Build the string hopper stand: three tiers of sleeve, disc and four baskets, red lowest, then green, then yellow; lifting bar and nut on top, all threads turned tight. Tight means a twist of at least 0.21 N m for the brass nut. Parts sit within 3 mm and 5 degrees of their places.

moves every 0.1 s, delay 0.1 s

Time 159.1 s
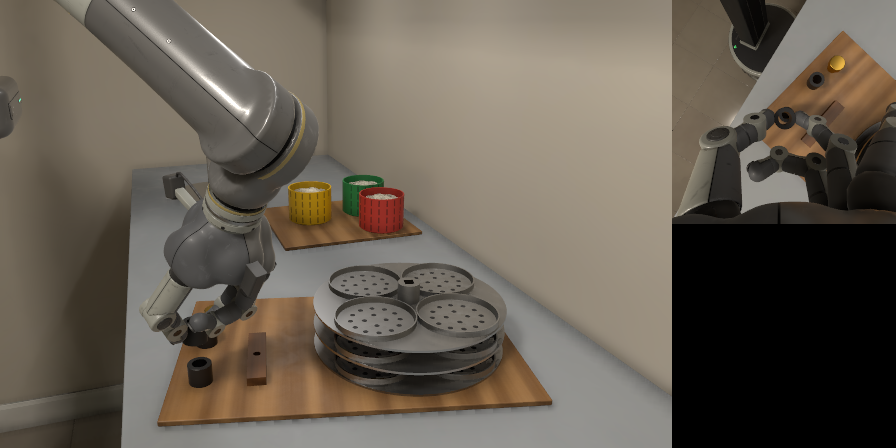C519 R458583403464587535570500572024t500476676i530627655m500523680r470475619e409477421

R494482550
R494485551
R493487551
R492488551
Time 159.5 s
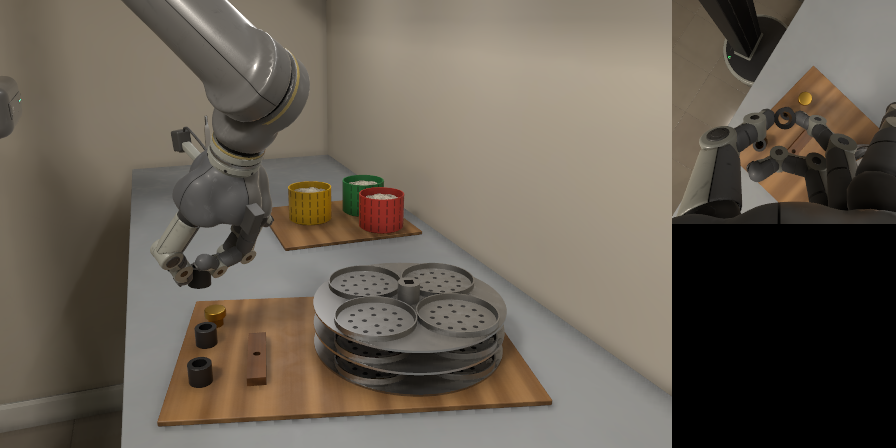C519 R455576426464587534570500572024t500476676i530627655m500523680r470475619e406458428

R493489551
R493489551
R493489552
R493490551e496482515
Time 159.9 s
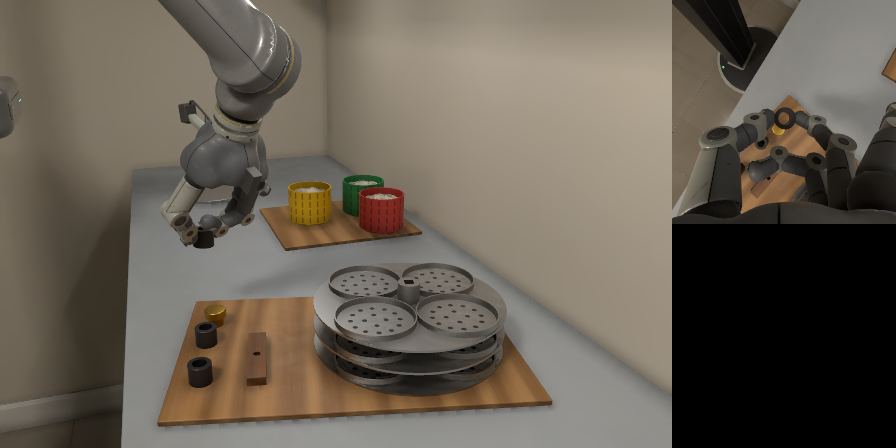C519 R452571448464587535570500572024t500476676i530627655m500523680r470475619e404446436

R492491551e496484515
R492491551e498485517
R493490551e499486518
R493490552
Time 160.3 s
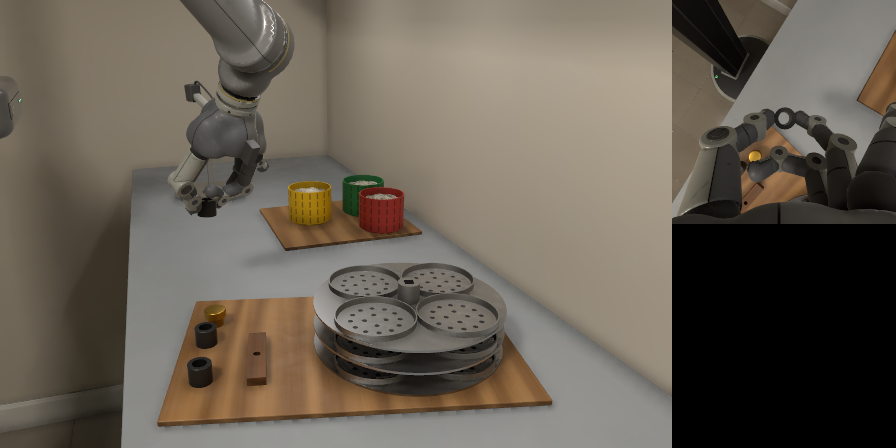C519 R449567471464587535570500572024t500476676i530627655m500523680r470475619e403439444

R492491552
R492491551
R492491551
R492491551
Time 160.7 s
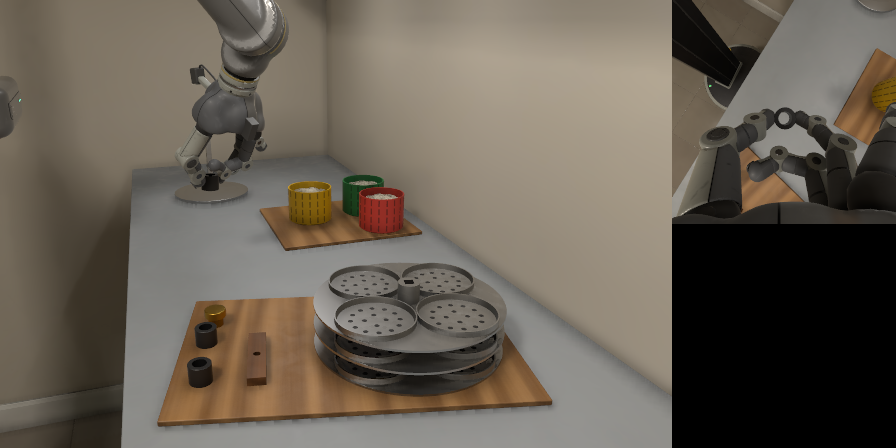C519 R446563495464587535570500572024t500476676i530627655m500523680r470475619e403433453

R493490551
R493490551
R492491551
R492491552
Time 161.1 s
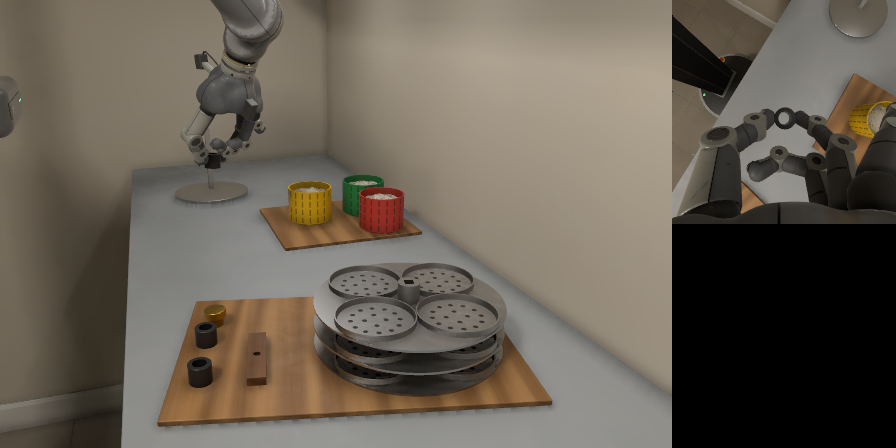C519 R443559517464587535570500572024t500476676i530627655m500523680r470475619e404429463

R492490551
R492490551
R492490551
R493490551
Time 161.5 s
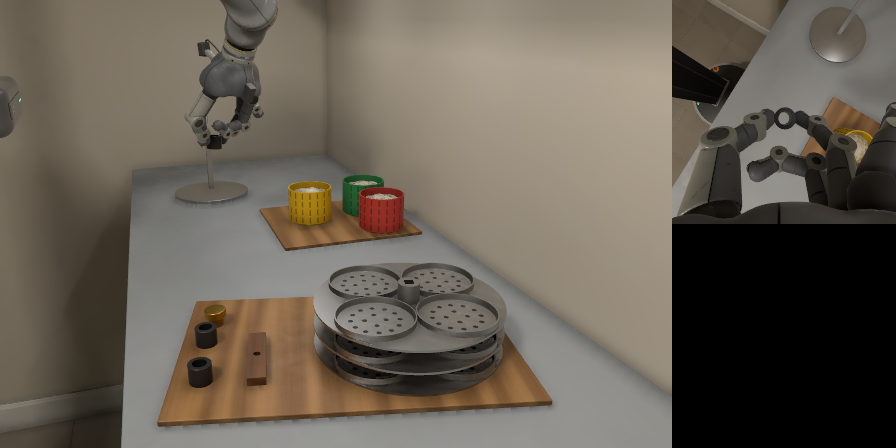C519 R439555540464587535570500572024t500476676i530627655m500523680r470475619e405428473

R493490551e504502521
R492491551e504503521
R492491550
R491491551
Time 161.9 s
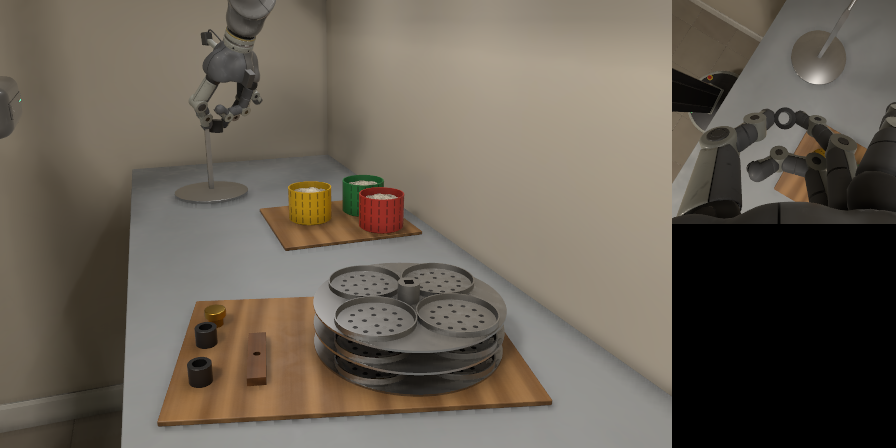C519 R436550563464587534570501572024t500476676i530627655m500523680r470475619e407428484

R491491552
R491492551
R491493551
R491493551
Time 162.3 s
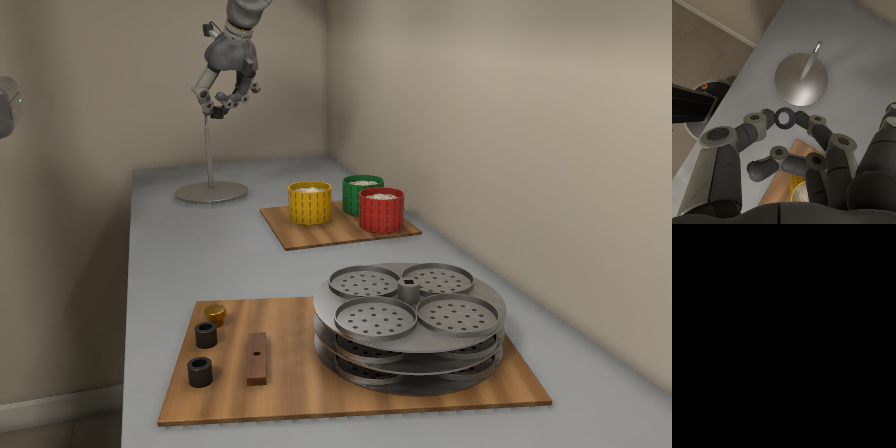C519 R432547586464587534570501572024t500476676i530627655m500523680r470475619e408430496

R490496549
R489498546
R490501535
R493503523
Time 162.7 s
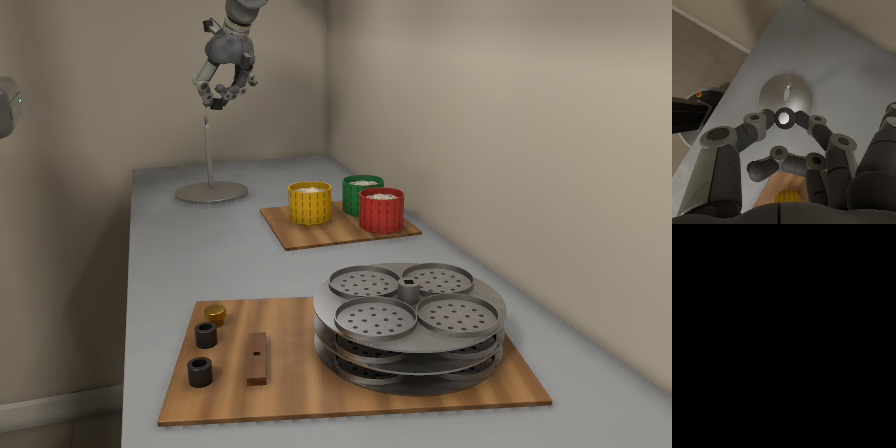C519 R428545608464587534570501572024t500476676i530627655m500523680r470475619e409435509

R497503510
R500500503
hold
hold
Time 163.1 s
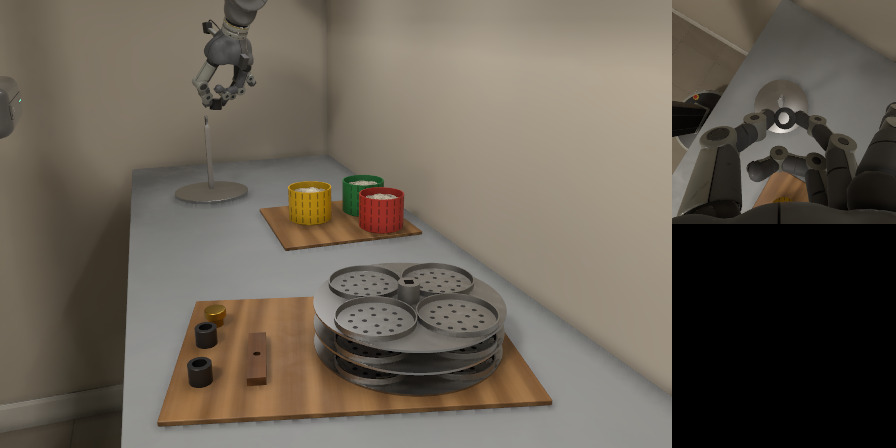C519 R427546612464587535570500572024t500476676i530627655m500523680r470475619e409437514

hold
R492500505
R484501511
R480504513
R482508512
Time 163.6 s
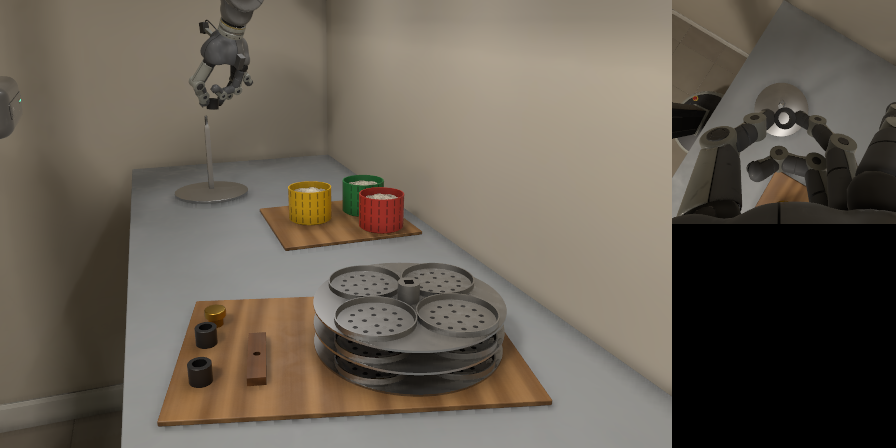C519 R423546614464586535570500572024t500476676i530627655m500523680r470475619e408436515

R490515506
R497520502
R500522500
R500524500
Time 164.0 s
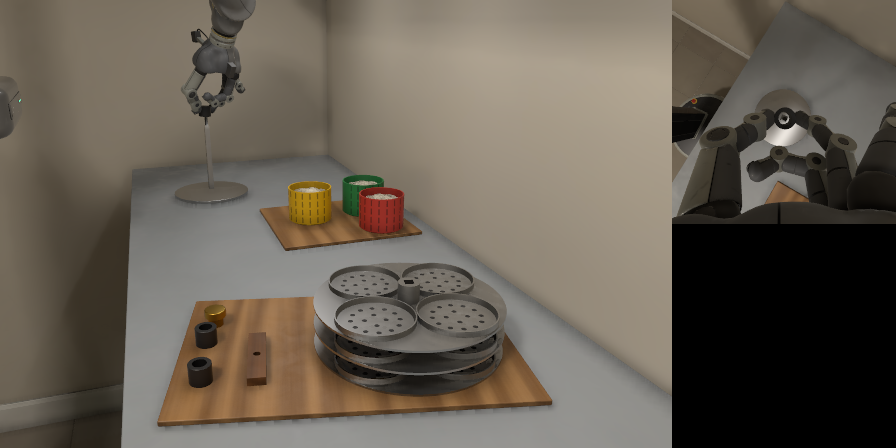C519 R418552618464587535570500572024t500476676i530627655m500523680r470475619e409438518

R500528499501500501500
R501532499502500502500
R501536499505500504500
R501537499507501506500
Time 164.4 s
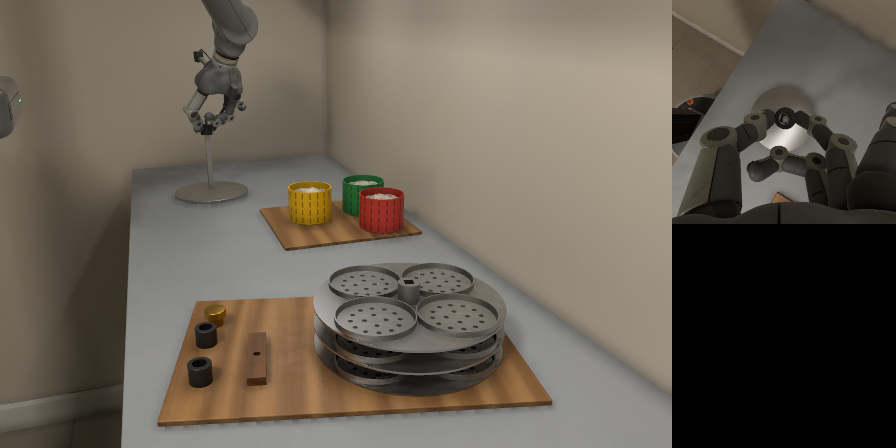C519 R418565618463585536570500572024t500477676i530627655m500524680r470475619e414446520

R501537499507501507500
R501537499507500507500
R501537499507500507500e524548487
R501536499506500507500e521549486
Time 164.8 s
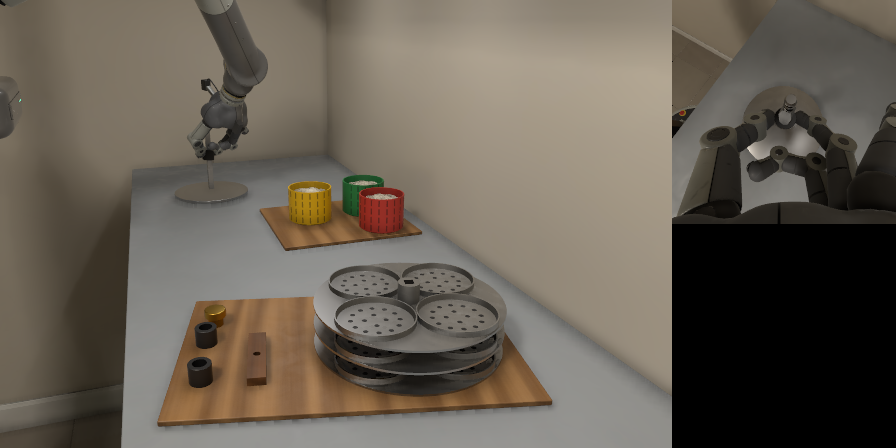C519 R419581618454577544570500572024t500477676i530627655m500524680r470475619e426463516

R500533499504500504500e513538493
R499527500502501502500e507527499
R499519500e503516501
R500513499
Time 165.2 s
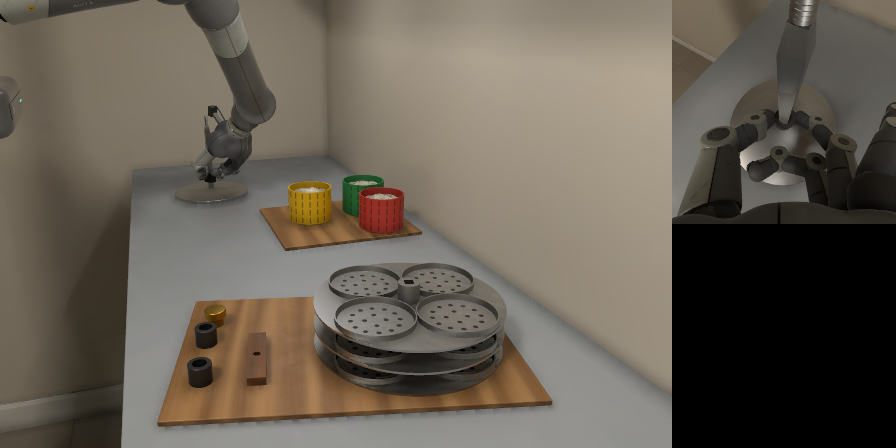C519 R419596617449571549570501572024t500477676i530627655m500524680r470475619e432481513

R499507500
hold
hold
Rt500487500m500507500
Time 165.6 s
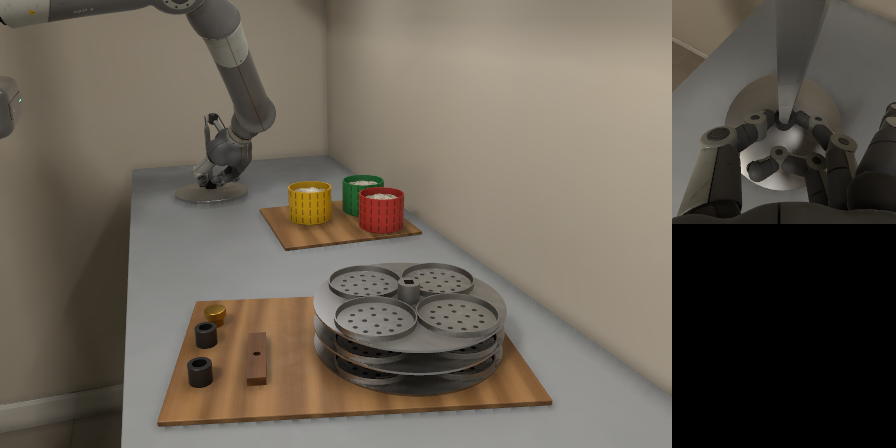C519 R419599617450571549570500571024t500477676i530627655m500524680r470475619e432483514

Rt500484499m500511500
Rt500485498
Rt500488499m500507499
Rt500498500m500501498
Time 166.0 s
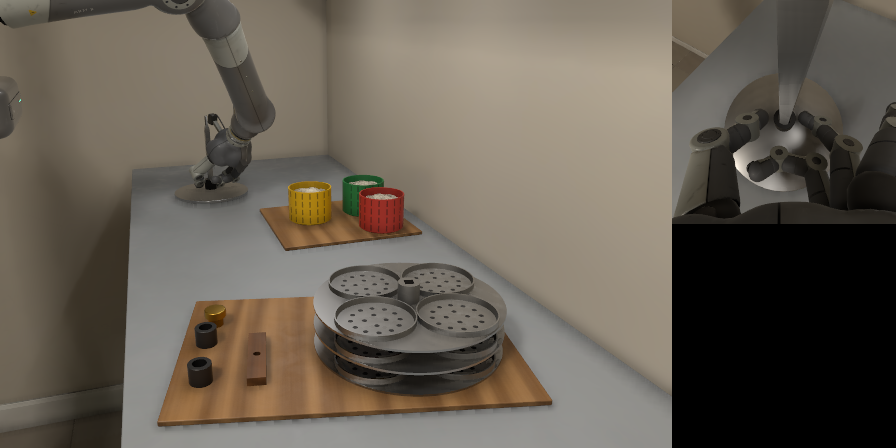C519 R419599617449571549570500571044t500465675i530627655m500532680r470475619e432483514

Rt500502501m500499498
Rt500504501
hold
Rt500502501
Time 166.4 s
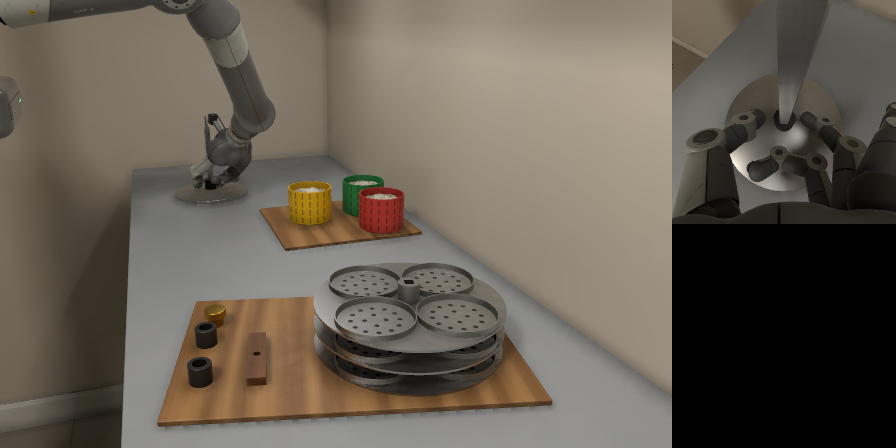C519 R419599617449571549570500571047t500463675i530627655m500533678r470475619e432483514

hold
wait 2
R507495491500502500500
R515490482500504500500
R523486471501507500500
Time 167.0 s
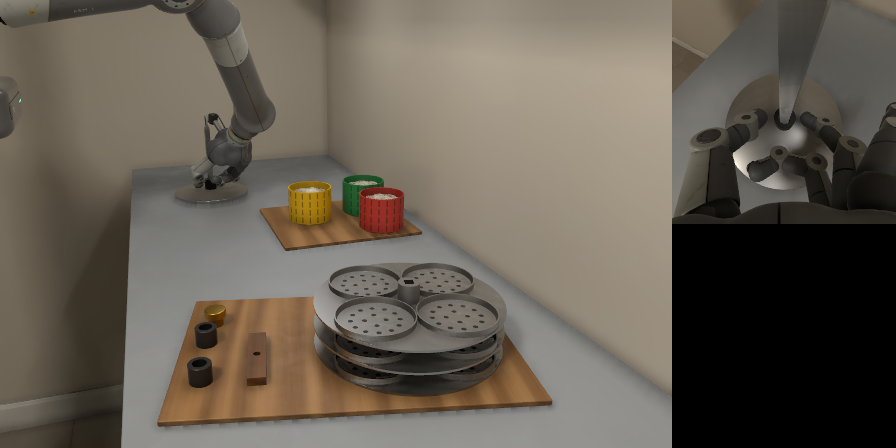C519 R420598616450571550571501570045t500465676i530627655m500533678r470475619e432482512

R527486463501510500500
R528487459500511500500
R527488457500511500500
R527489456500511500500
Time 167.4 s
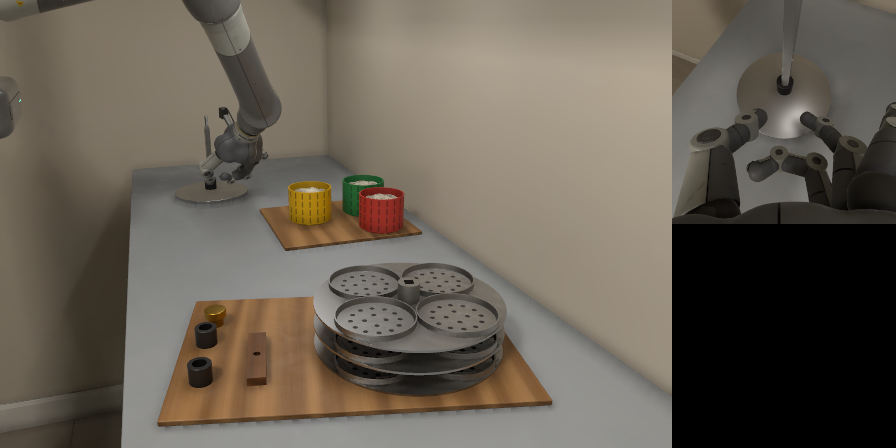C519 R431592601458571557580500560045t500465676i530627655m500533678r470475619e434475496

R526490455500511501500
R525491455500511501500
R525491455499511500500
R524492455499510500500
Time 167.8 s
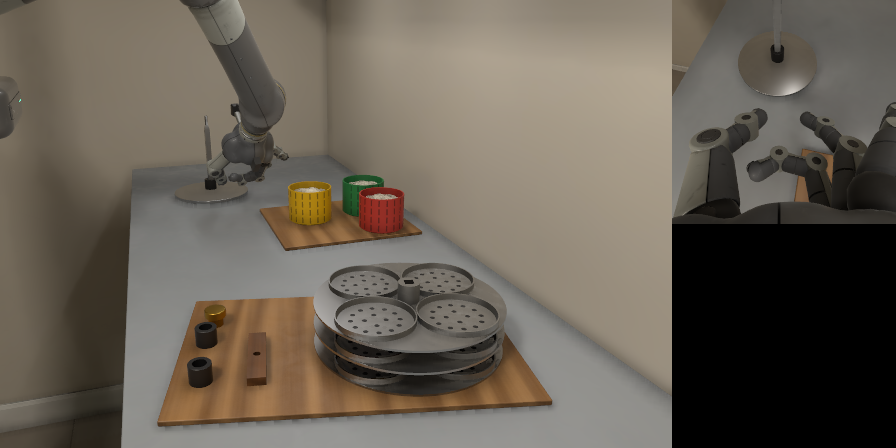C519 R443588581469570564590500545045t500465676i530627655m500533678r470475619e432468476

R524492455500510500500
R524493454500511500500
R524493453500511500500
R523493454500510500500
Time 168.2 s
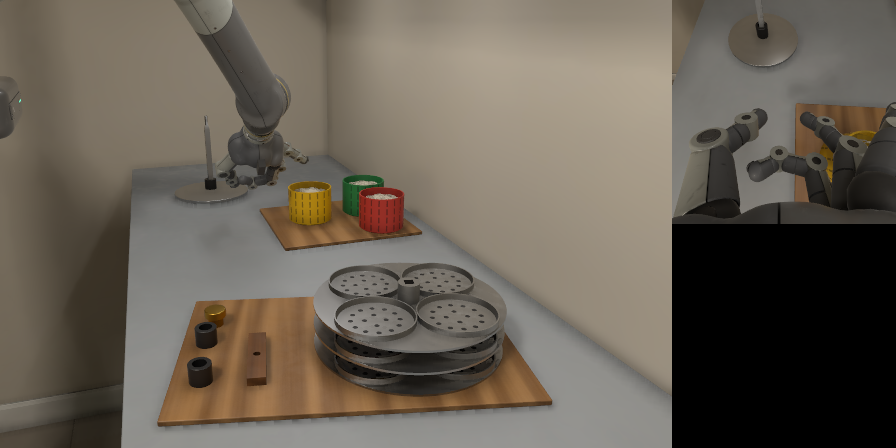C519 R454584560480571567596500529045t500465676i530627655m500533678r470475619e427463460

R523494454500509500500
R523494454500509500500
R523494453500510501500
R523495453500510500500
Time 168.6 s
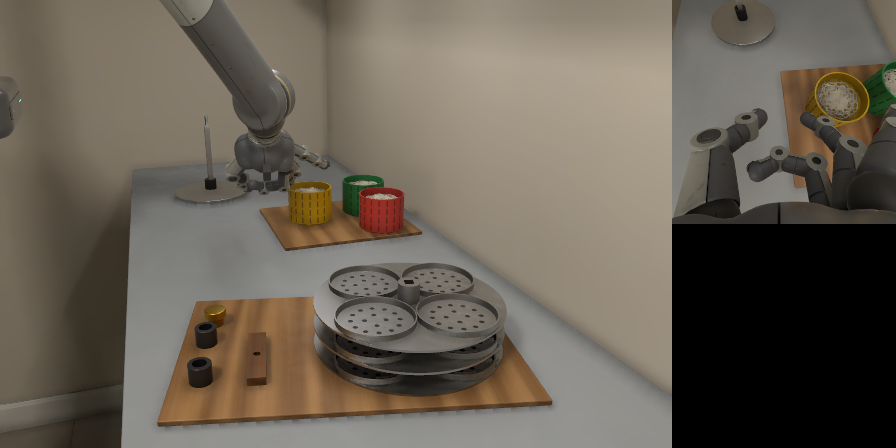C519 R464581540490571570599499514045t500465676i530627655m500533678r470475619e420460447

R523495453500510500500
R523495453500510500500
R523495453499509500500
R522495454500509500500
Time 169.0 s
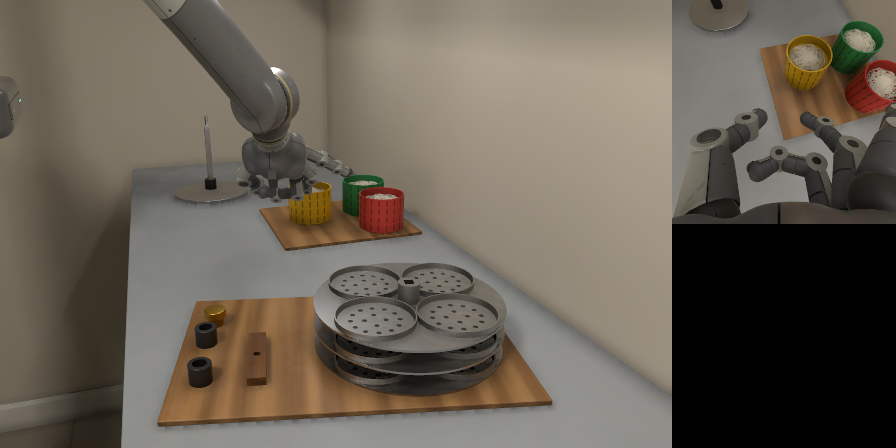C519 R474579518501571571600500498045t500465676i530627655m500533678r470475619e413459437

R523496454500509500500
R523496453500509500500
R523496454500510500500
R523496454500510500500
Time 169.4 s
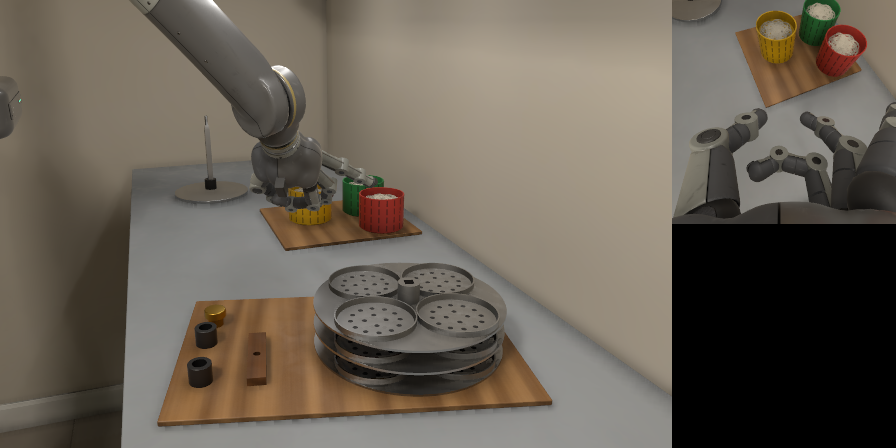C519 R485577497511571570599500485045t500465676i530627655m500533678r470475619e409459430

R523496453500509500500
R524497453500509500500
R524498454500509500500e495510489
R524498455500509499500
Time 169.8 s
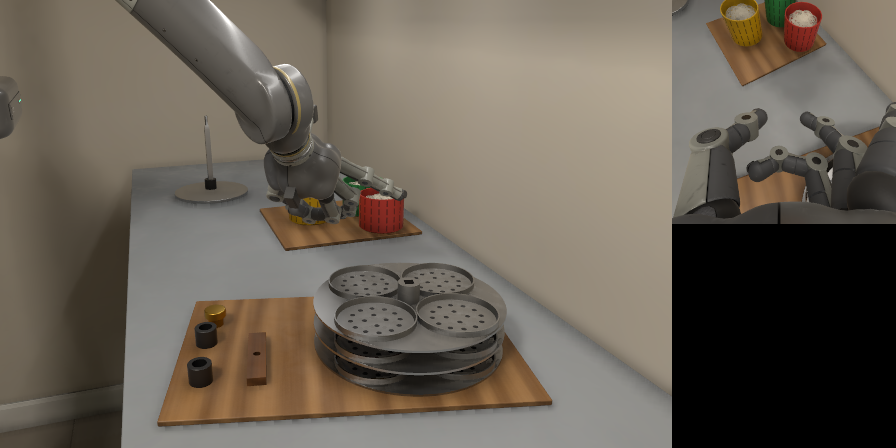C519 R495575476521571567596500471045t500465676i530627655m500533678r470475619e406461426

R525497454500510499500
R525498455500510500500
R526499456499510500500
R526500456499510499500
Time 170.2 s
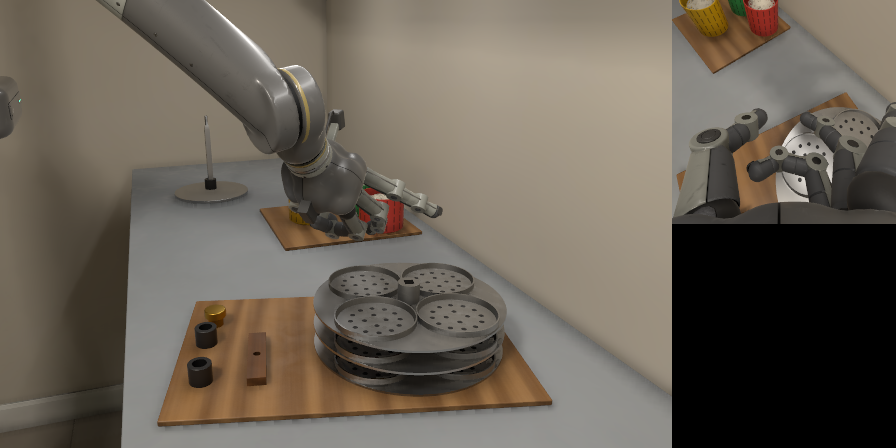C519 R506574456530571564590500457045t500465676i530627655m500533678r470475619e406467422

R527500456500510499500
R525503458500511500500
R524505462500511499500
R519507471500510499500
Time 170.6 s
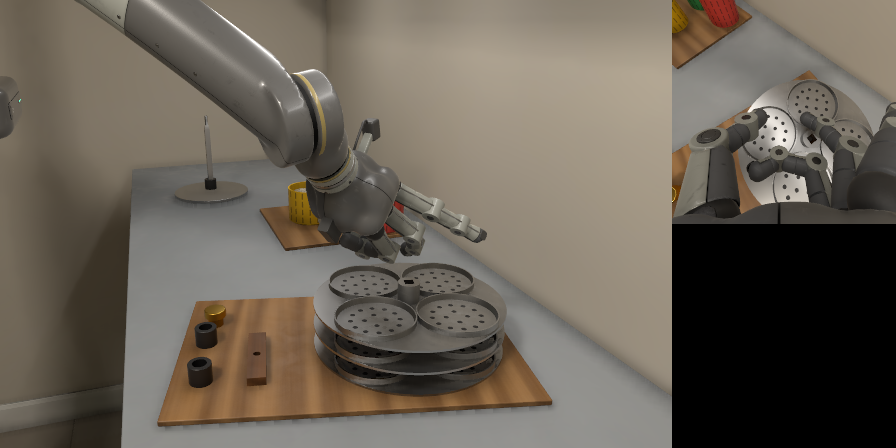C519 R518574436539571559583500444045t500465676i530627655m500533678r470475619e409476422

R512506481500508499500
R506504491
hold
hold
